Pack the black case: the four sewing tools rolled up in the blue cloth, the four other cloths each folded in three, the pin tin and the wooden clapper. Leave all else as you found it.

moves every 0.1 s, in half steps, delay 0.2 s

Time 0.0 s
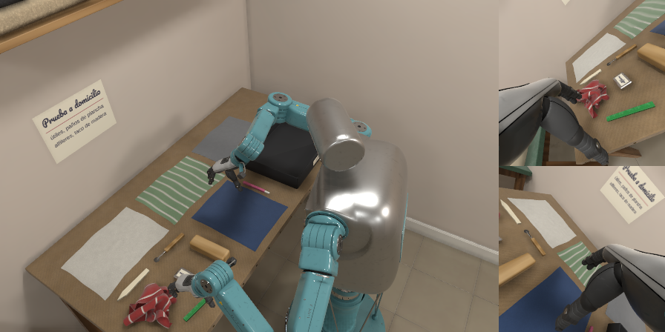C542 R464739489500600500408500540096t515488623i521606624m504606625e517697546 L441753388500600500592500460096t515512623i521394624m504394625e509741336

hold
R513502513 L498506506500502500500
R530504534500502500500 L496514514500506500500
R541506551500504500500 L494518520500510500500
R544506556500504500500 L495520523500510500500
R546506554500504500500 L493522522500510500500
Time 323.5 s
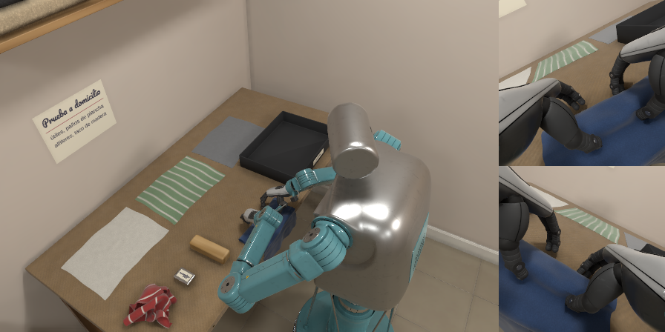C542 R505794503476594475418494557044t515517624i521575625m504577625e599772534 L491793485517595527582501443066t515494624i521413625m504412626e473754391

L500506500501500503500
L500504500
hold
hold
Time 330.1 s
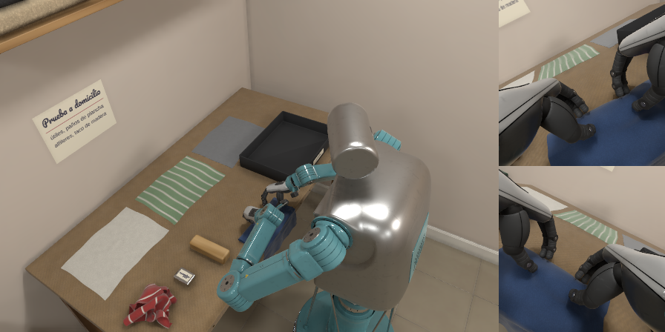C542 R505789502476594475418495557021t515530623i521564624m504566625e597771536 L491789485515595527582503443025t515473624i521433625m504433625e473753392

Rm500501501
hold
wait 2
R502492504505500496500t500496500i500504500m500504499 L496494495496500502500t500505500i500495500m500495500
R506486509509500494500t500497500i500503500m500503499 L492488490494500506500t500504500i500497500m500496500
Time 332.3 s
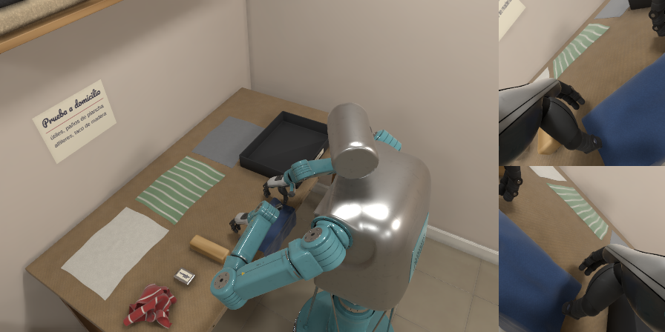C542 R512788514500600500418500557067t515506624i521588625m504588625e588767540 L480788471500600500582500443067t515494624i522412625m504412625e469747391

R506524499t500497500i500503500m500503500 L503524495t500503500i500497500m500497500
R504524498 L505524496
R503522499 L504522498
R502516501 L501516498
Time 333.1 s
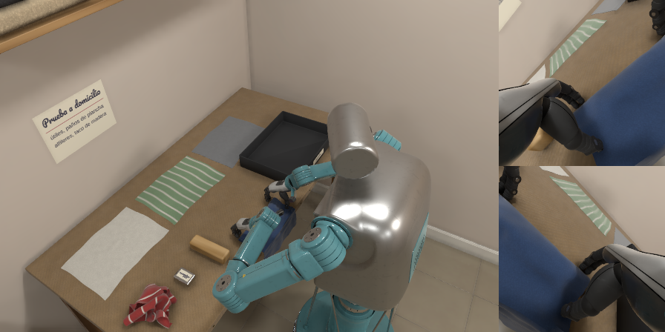C542 R513795514500600500418500557074t515503624i521591625m504592625e592768539 L481795471500600500582500443074t515498624i522409625m504409625e470749389

hold
Rt501503500i500499500m500499500 Lt500497500i499503500m500501500
Rt501507500i500497500m500498500 Lt501494500i499505500m500502500
Rt500503500i500496500m500496500
Rt500504500m500498500 Lt500495500i500504500m500503500
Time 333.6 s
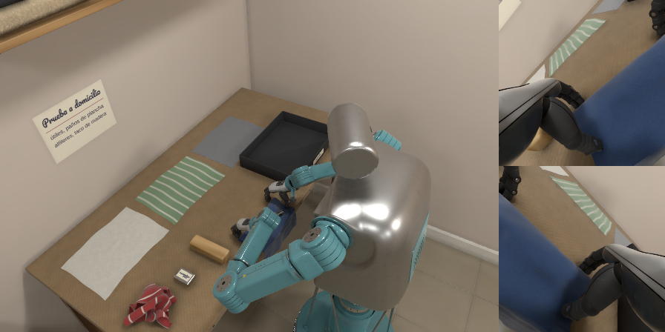C542 R513796514500600500418500557072t515504624i521591625m504591625e593768539 L481796471500600500582500443071t515496624i521410625m504409625e470750389

Rt500501500m500498500 Lt500495500i500504500m500504500
Rt500502500 Lm500504500
Rt500505500i500497500m500498500 Lt500496500i500504500m500504500
Rt500501500i500496500m500496500 Lt500496500m500504500
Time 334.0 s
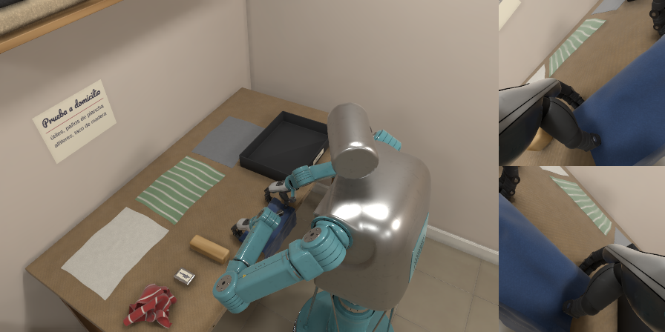C542 R513796514500600500418500557064t515508624i521587625m504588625e593768539 L481796471500600500582500443060t515490624i521416625m504413625e470750389

Rt500504500i500498500m500498500 Lt500496500i500503500m500504500
Rt500499500i500499500m500498500
Rt500501500i500499500 Lt500497500i500503500m500503500
Rt500505500i500496500m500498500
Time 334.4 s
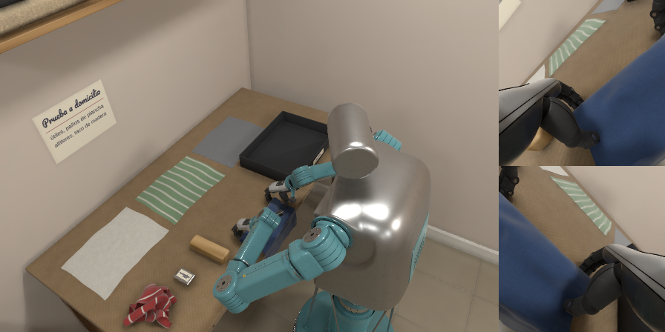C542 R513796514500600500418500557058t515512624i521584625m504585625e593768539 L481796471500600500582500443053t515486624i521420625m504417625e470750389

Lt500496500i500503500m500503500
Rt500505500i500497500m500498500
Rt500504500i500497500m500497500 Lt500496500i500503500m500503500
Rt500504500i500497500m500497500 Lt500496500i500503500m500503500
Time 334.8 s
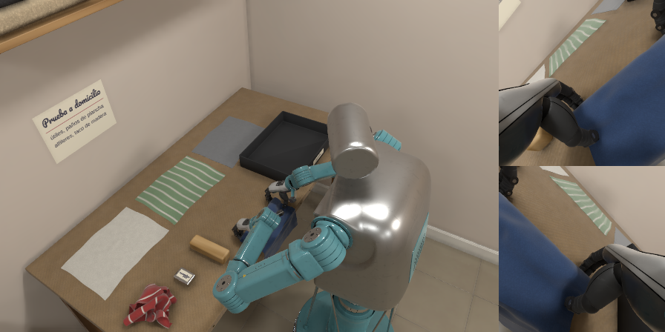C542 R513796514500600500418500557052t515515624i521581625m504583625e593768539 L481796471500600500582500443047t515483624i521423625m504420625e470750389

Rt500504500i500497500m500497500 Li500503500m500503500
Rt500504500i500497500m500497500 Lt500496499i500503500m500503500
Ri500497500m500497500 Lt500495499i500503500m500503500
Rt500504500i500497500m500497500 Li500503500
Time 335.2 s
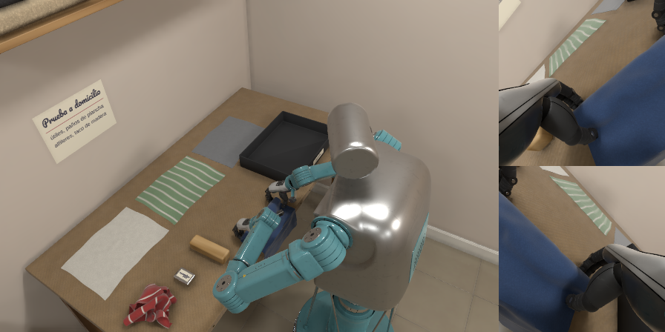C542 R513796514500600500418500557044t516519624i521578626m504580625e593768539 L481796471501600500582500443040t515480625i521426625m504424625e470750389

Ri500497500m500497500 Lt500497500i500503500m500502500
Rt500504499i500497499 Lt500497500m500502500
Rt500504499i500497499m500497500 Li500502500m500502500
Ri500497500 Lt500497500i500502500m500503500
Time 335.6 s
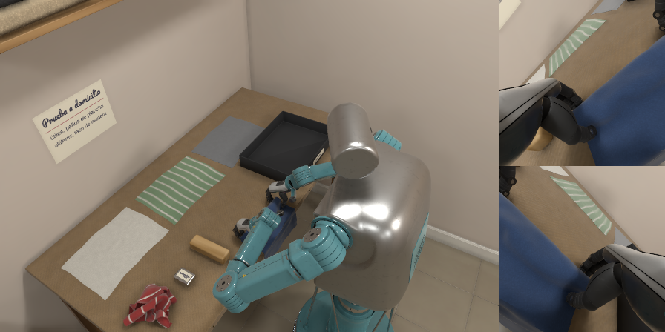C542 R513796514500600500418500557038t516522624i521574625m504576625e593768539 L481796471500600500582500443033t516476624i521430625m504427625e470750389

Rt500502500m500498500 Li500503500
Rt500502500m500498500 Lt500497500m500502500
Rt500502500i500498500 Lt500497500i500503500m500502500
Rt500502500m500498500 Lm500502500
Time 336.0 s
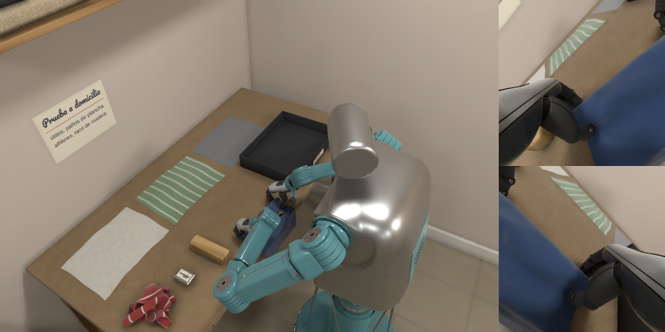C542 R513796514500600500418500557031t516526624i521571625m504573625e593768539 L481796471500600500582500443027t516473624i520432625m504430625e470750389

Rt500502500i500498500m500498500 Lt500497500i500502500m500503500
Rt500502500i500498500m500498500 Lt500498500
Rt500502500m500498500 Lt499499500
Rt500502500i500498500m500498500 Li501501500m500501500
Rt499502500
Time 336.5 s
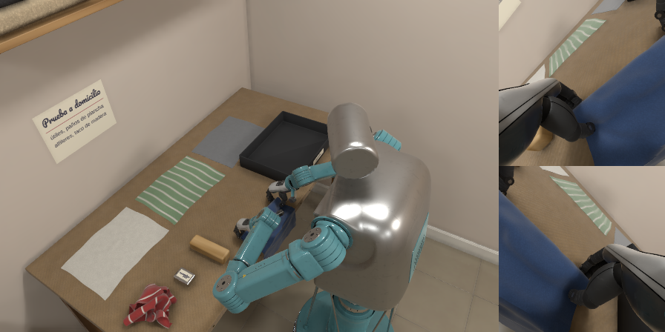C542 R513796514500600500418500557026t516529624i521568625m504570625e593768539 L481796471500600500582500443021t516470624i520435625m504433625e470750389

Rt500503499i500497499m500498499 Lt500501500
Rt500504499i500497499 Li500499500
Rm500498500 Li499500500m500501500
hold
Lm499500500
Ri500499500 Lt500496499i500503499m500501499
Rm500499500 Lt500494499i500504499
Ri500499500 Lm500501500
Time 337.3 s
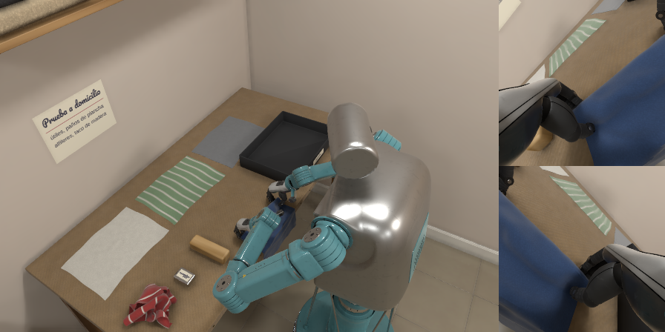C542 R513796514500600500418500557017t516534623i521564624m504567625e593768539 L481796471500600500582500443021t515471624i520435625m504435625e470750389

Rt500501500i500499500
Li500501500m500501500
Ri500499500m500499500 Lt500498500i500501500
Rt500501500 Lm500501500
Ri500498500 Li500502500m500502500
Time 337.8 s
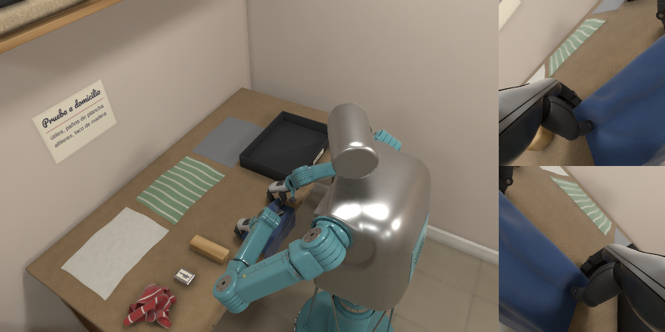C542 R513796514500600500418500557016t516534623i521563624m504566625e593768539 L481796471500600500582500443013t515466623i520439624m504436625e470750389

Rt500502500 Lt500498500
Rm500499500 Li500502500m500502500
Lt500497499
Ri500499500m500499500 Li500502499m500502500
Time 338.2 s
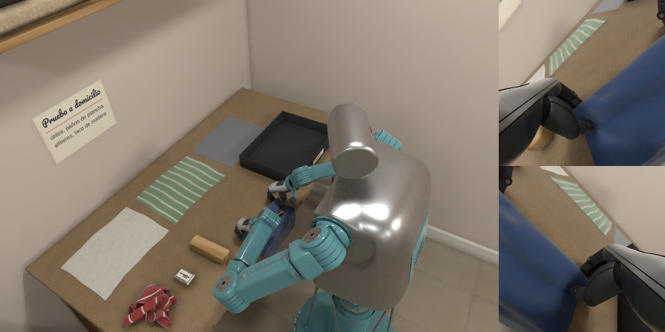C542 R513796514500600500418500557014t516535623i521562625m504565625e593768539 L481796471500600500582500443010t515464623i520440625m504438625e470750389

Rt499501500m500499500
Ri500498500
Rt500502500m500499500 Li500501500
Rm500499500
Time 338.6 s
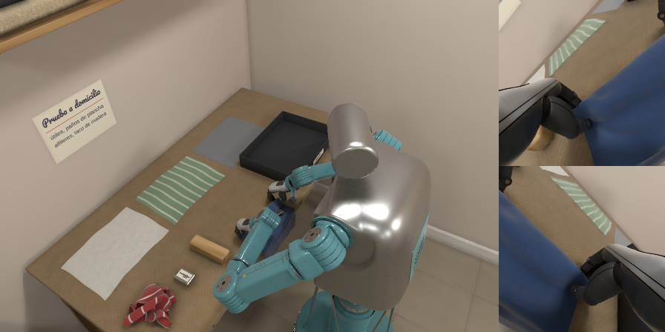C542 R513796514500600500418500557012t516536623i521561625m504564625e593768539 L481796471500600500582500443007t516462623i520442624m504440625e470750389

Rt500502500i500498500m500499500
Rm500498500
Rt500502500
Ri500498500m500498500
R500498500t500504499i500497499m500498500 L500498500t500497500i500503500m500501500
R500494500t500505499i500496499m500498500 L500492500t500496499i500503499
R497488501 L500488500i500503499m500502500
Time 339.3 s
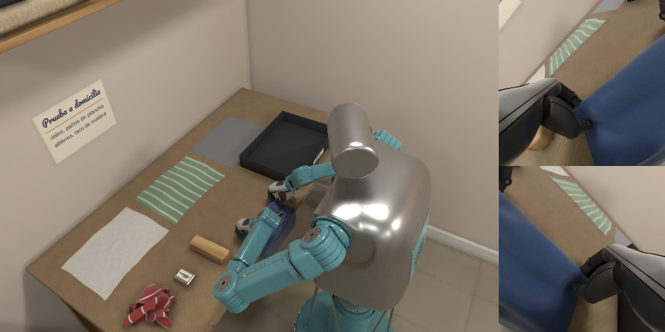C542 R513796514500600500418500557006t516539623i521558625m504561625e593768539 L481796471500600500582500443006t516462623i521442624m504440625e470750389

R497484501t500504499i499497499m500498499 L502484501t500496499i500503499
R497482501e488492507 L502482501
R498480499t500504499i500496499 L502480501
R498480499m500499500 L500480500i500503499m500501499
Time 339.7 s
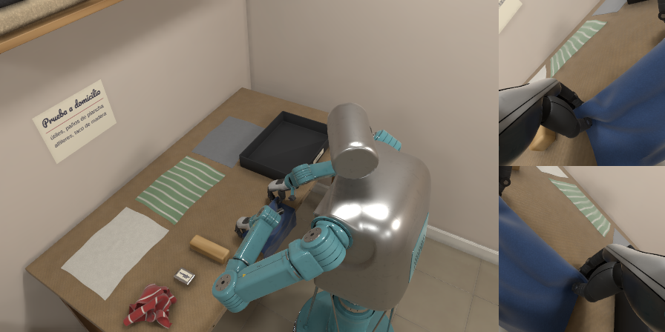C542 R512793514500600500418500557002t516541623i521557624m504559624e591768539 L481793471501600500582500443003t516460623i521444624m504441625e470749390

R497482501 L500482500t500496499
R497484501m500498500 L500484500
R500488500 L502486501m500501500
R500492500i499496499
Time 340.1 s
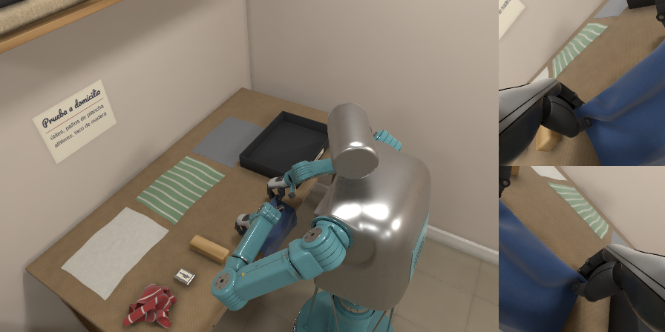C542 R512789514500600500418499557001t516541623i521557625m504558624e589767540 L481789471500600500582500443002t516460623i521444624m504442624e469748390

Rt500505499 L500496500i500504499
Rt500505498
Ri500495498m500498499
Rt501506498 Lm500502500
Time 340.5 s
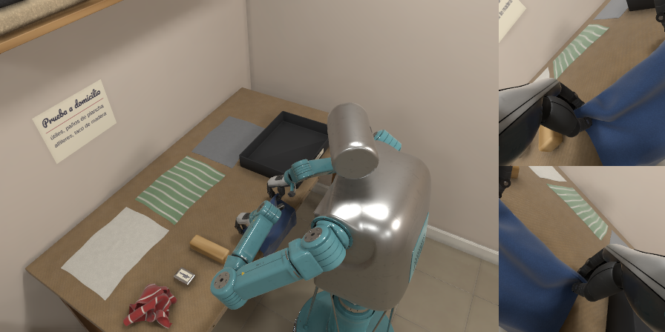C542 R512788514500600500418500557001t515541623i521557625m504557624e588766540 L481787471500600500582500443002t516460623i521444624m504442624e469747391

hold
Rm500498500
Lt500495499
hold
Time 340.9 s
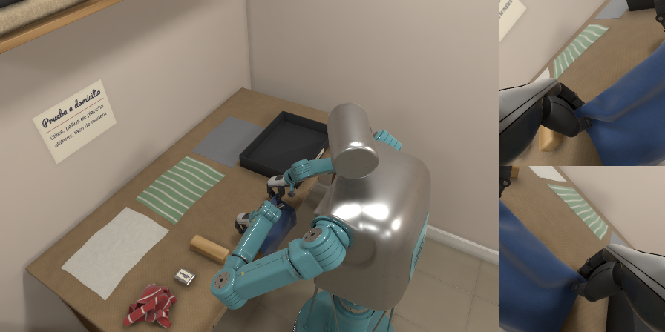C542 R512788514500600500418500557000t516541623i521556625m504557624e588766540 L481787471500600500582500443002t516460623i521444624m504443625e469747391

Li500504499
Li500505499m500502499
Lt500495498
Lt500494498
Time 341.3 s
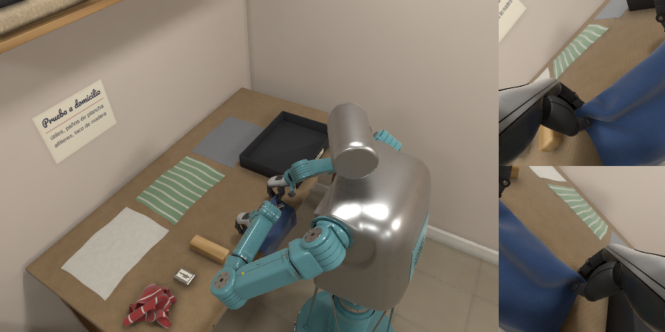C542 R512788514500600500418500557000t516541623i521556625m504557625e588766540 L481788471500600500582500443002t516460623i521444625m504443625e469747391

R499494502 L499496502i499505498m500502499
R496488502 L496490502
R492482504 L492482504
R491480506 L491478506e490484508
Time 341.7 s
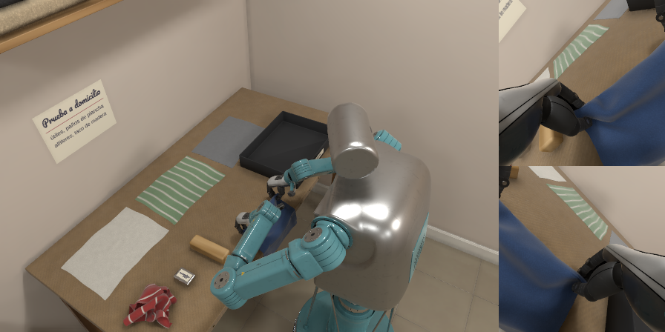C542 R512787514500600500418500557000t516541623i521556625m504557625e588766540 L481787471500600500582500443001t516460623i521444625m504443625e469747391

R490476508 L491476506
R488474507 L490474508
R487472508 L490472508
R487472508 L490472508
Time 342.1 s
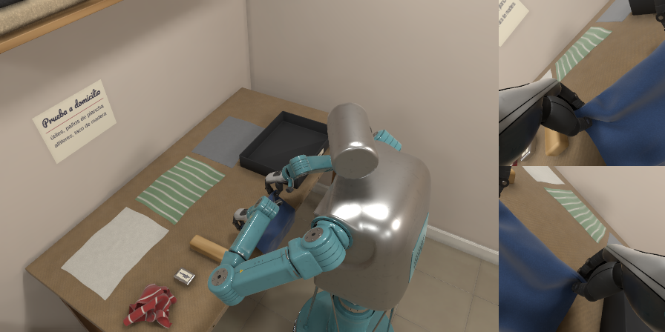C542 R510782516500600500418499557000t516541623i521556625m504557625e585765541 L479782472500600500582500443001t516460623i521444625m504443625e467745392

R487470508 L488472507
R487470508499500497500 L487470508
R484466509498500496500 L485466512498500499500
R482464512498500496500 L482464512496500495500
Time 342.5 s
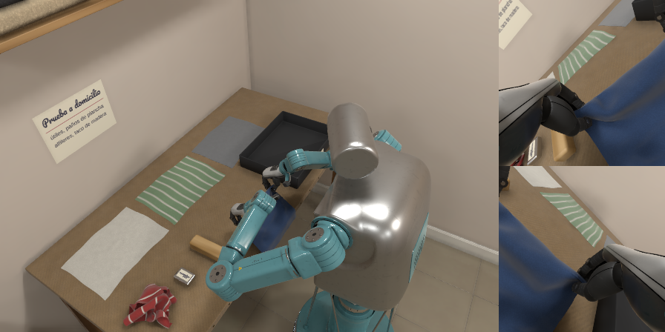C542 R507776517500600500418500557000t516541623i521556625m504557625e580763541 L477777474501600500582500443001t516460623i521444625m504443625e466742394

R481462514496500495500 L481460511494500494500
R481458514494500494500e467466514 L481458511494500494500
R481458514496500492500e466454523 L481458514497500493500
R481458514496500492500e468450527 L480460516496500492500
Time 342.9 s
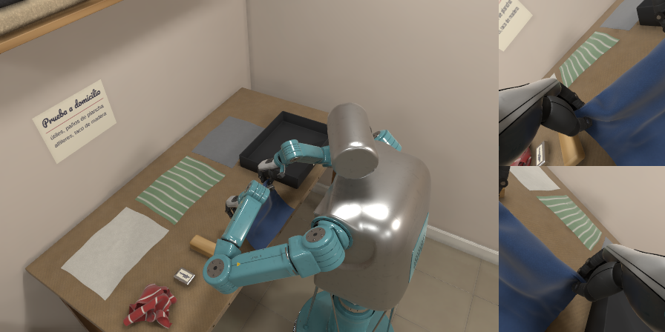C542 R503769520503600497418504557000t516541623i521556625m504557625e574759542 L473768476504600497582495443001t516460623i521444625m504443625e464738397

R480460513494500494500e470450523 L480460513496500492500
R481462514494500494500e476448522 L480460513496500492500
R484464513496500492500e480450520 L482464512494500494500
R485468512496500492500e481452518 L486470510494500494500e493468514
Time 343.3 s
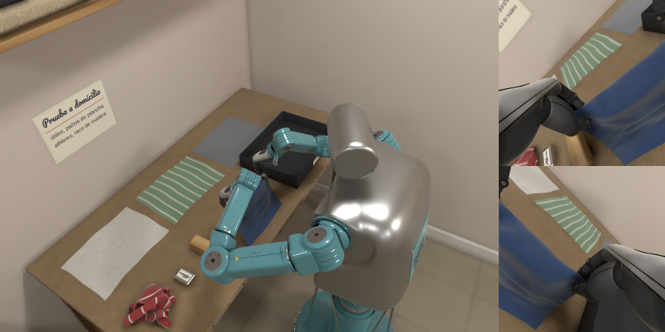C542 R499760523509599494418511556000t516541623i521556625m504557625e567749547 L469760479509599494582489443001t516460623i521444625m504443624e462733401

R487474508496500495500e486460514 L487474508496500495500e492464509
R489478505497500498500e491468511 L488478507498500496500e492468504
R493486503498500499500e496480507 L492486504e496480502
R498494503
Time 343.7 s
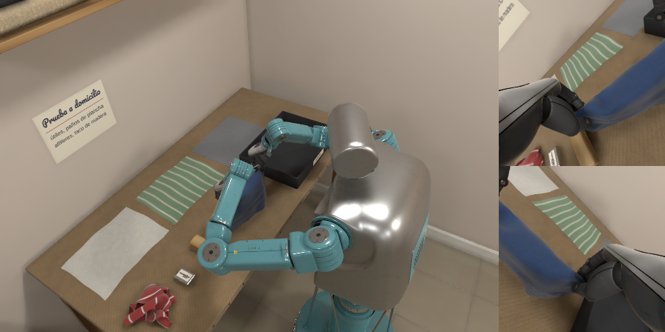C542 R497754525514599491419516556000t516541623i521556625m504557625e563739550 L466754481513599491581484444001t516460623i521444625m504443624e461726405

L500500500
R500500500
hold
hold
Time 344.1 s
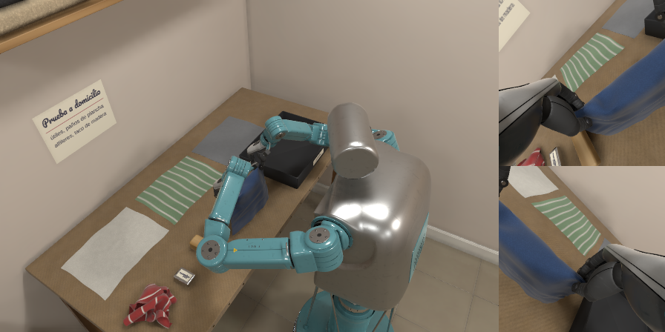C542 R496752525514599490419517556000t516541623i521556625m504557625e562737551 L466753481514599490581483444001t516460623i521444625m504443624e460724405

hold
hold
hold
hold
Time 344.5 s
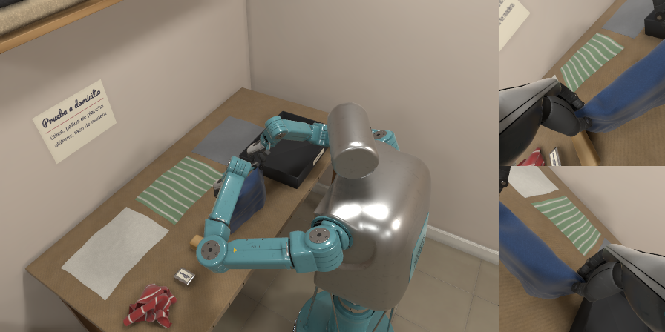C542 R496753525514599491419517556000t516541623i521556625m504557625e562737551 L466753481514599490581483444001t516460623i521444625m504443624e460724405

hold
hold
hold
hold
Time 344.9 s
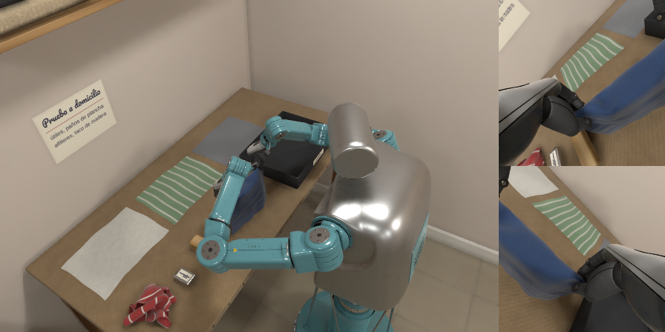C542 R496753525514599491419517556000t516541623i521556625m504557625e562737551 L466753481514599490581483444001t516460623i521444625m504443624e460724405

hold
hold
hold
hold
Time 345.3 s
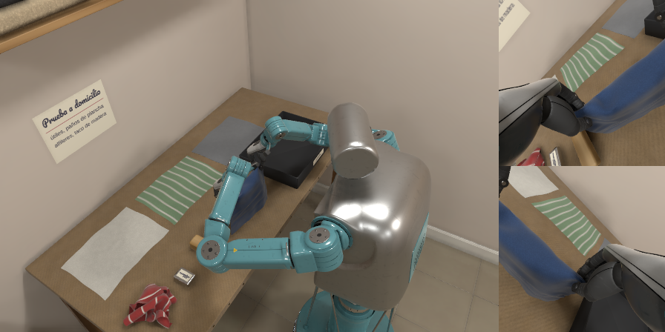C542 R496753525514599491419517556000t516541623i521556625m504557625e562737551 L466753481514599490581483444001t516460623i521444625m504443624e460724405

hold
hold
hold
R490488508e496480507 L490488508
R478476514e491460513 L478476514
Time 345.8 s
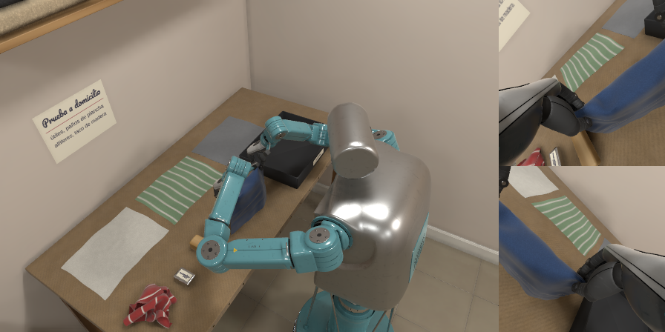C542 R496753525514599491419517556000t516541623i521556625m504557625e562737551 L466753481514599490581483444001t516460623i521444625m504443624e460724405

R470466521e489442517 L470466521
R466462523e488436514 L466462523
R465458524e489436509 L465458524
R467460524e489442505 L466460523
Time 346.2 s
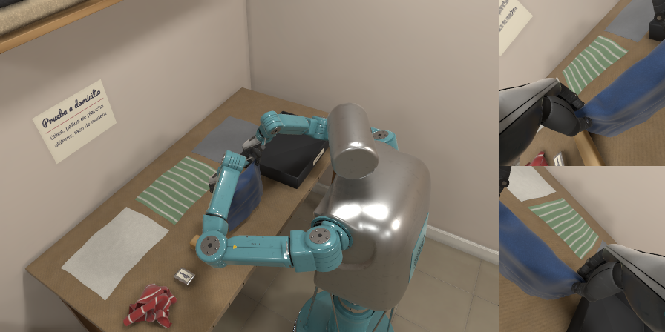C542 R491747528514599491419517556000t516541623i521556625m504557625e561730553 L461747485514599490581483444001t516460623i521444625m504443624e460721407

R472468520e491452503 L471468519
R477476516e491468499 L478476514
R487486508 L487486508
hold
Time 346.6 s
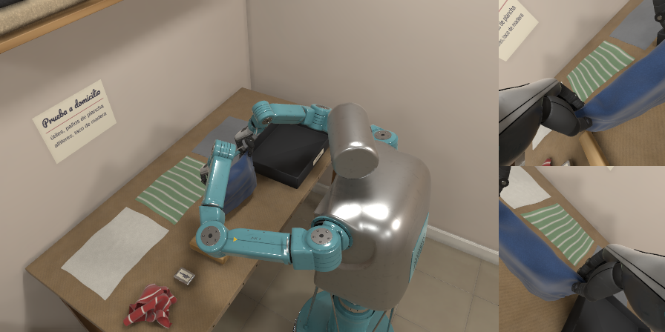C542 R485740533514599491419517556000t516541623i521556625m504557625e558717555 L455740489514598490581483444001t516460623i521444625m504443624e460716412

hold
hold
hold
hold
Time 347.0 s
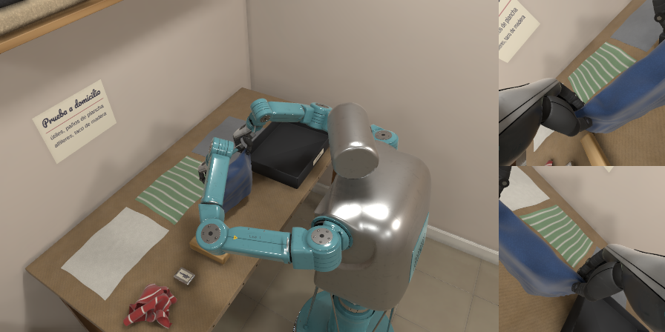C542 R484739533514599491419517556000t516541623i521556625m504557625e558716554 L454739490514599490581483444001t516460623i521444625m504443624e461714413

hold
hold
B500499500
hold
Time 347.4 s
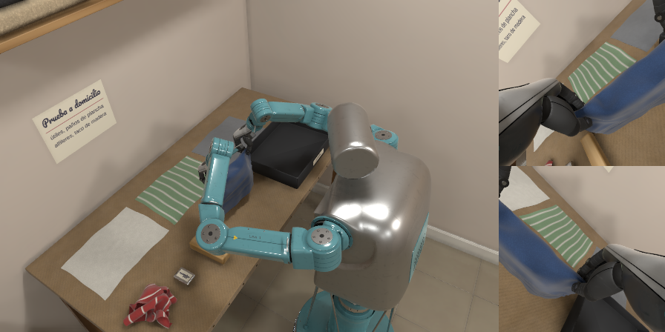C542 R484739534514599491419517556000t516541623i521556625m504557625e558716554 L454739490514599490581483444001t516460623i521444625m504443624e461714413

B500498500
B500498500
B500497500
B500497500
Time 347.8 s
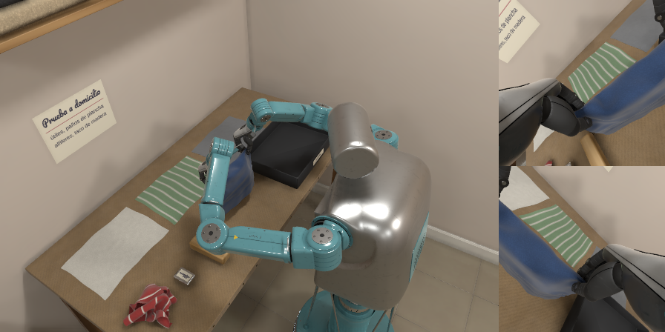C542 R484739534514599491419517556000t516541623i521556625m504557625e558716555 L454739490514599490581483444001t516460623i521444625m504443624e461714413

B500497500
B500497500
B500497500
B500496500
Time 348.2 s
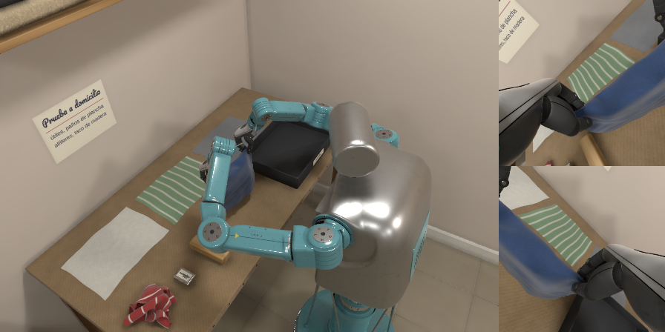C542 R485739535514599491419517556000t516541623i521556625m504557625e559716556 L455739492514599490581483444001t516460623i521444625m504443624e462714414

B500496500
B500496500
B501495500
B501495500
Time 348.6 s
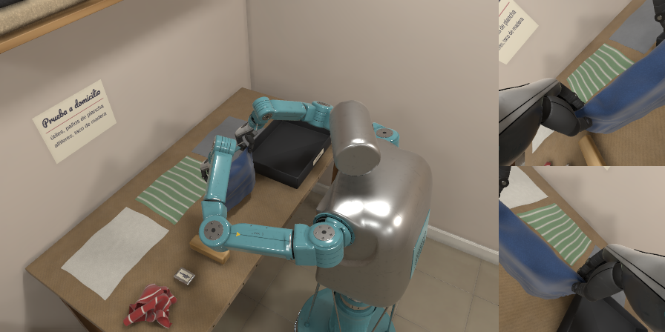C542 R486739537514599491419517556000t516541623i521556625m504557625e560716557 L456739493514599490581483444001t516460623i521444625m504443624e462714416

B500495500
B500495500
B500495500
B500495500
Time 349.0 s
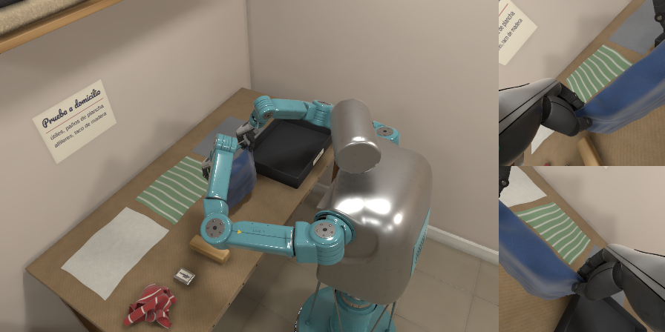C542 R487739538514599491419517556000t516541623i521556625m504557625e561716559 L457739495514599490581483444001t516460623i521444625m504443624e464715418

B500495500
B500494500
B500494500
B500495500
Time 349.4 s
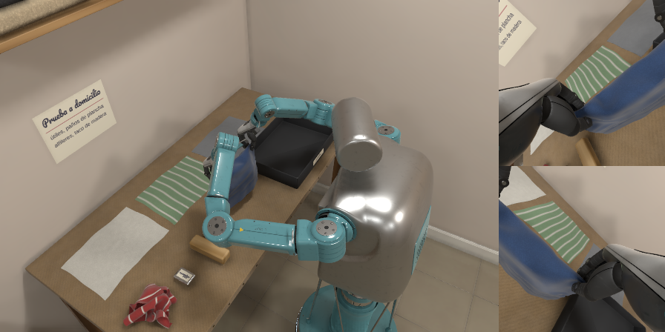C542 R488739540514599491419517556000t516541623i521556625m504557625e562716561 L458739497514599490581483444001t516460623i521444625m504443624e465714419

B500495500
B500495500
B500495500
B501495500
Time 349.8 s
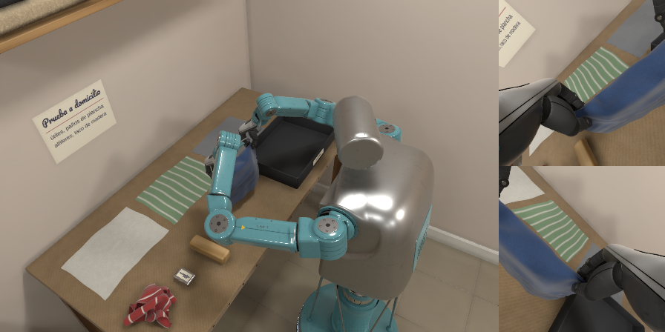C542 R489739542514599491419517556000t516541623i521556625m504557625e563716563 L459739499514599490581483444001t516460623i521444625m504443624e466714421

B501495500
B500495500
B500495500
B500495500
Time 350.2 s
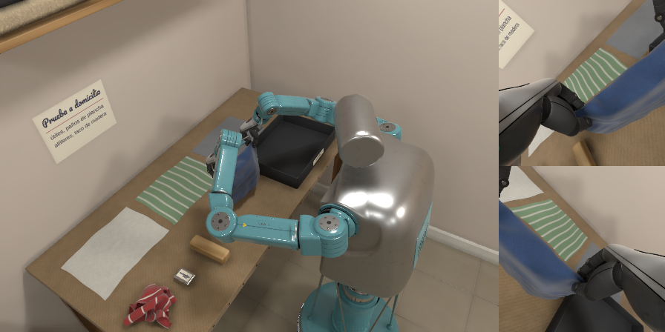C542 R490739544514599491419517556000t516541623i521556625m504557625e564716565 L460739501514599490581483444001t516460623i521444625m504443624e467714423

B500496500
B500496500
B500496500
B500497500
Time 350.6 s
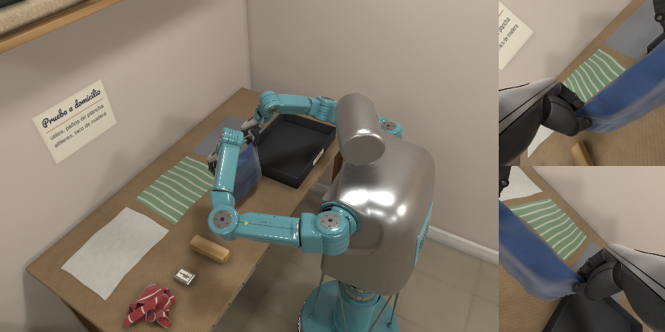C542 R492739546514599491419517556000t516541623i521556625m504557625e566716567 L462739502514599490581483444001t516460623i521444625m504443624e468714425

B500497500
B500497500
hold
B500498500
